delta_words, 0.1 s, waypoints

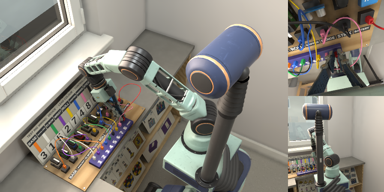R -107 1127 895, 45 86 -24, 49 -1 87, 11. Base. Camera 1187, 0 74 67, 100 0 0

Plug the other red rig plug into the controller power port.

R down 3 tipaway 0 close 11 B500500500
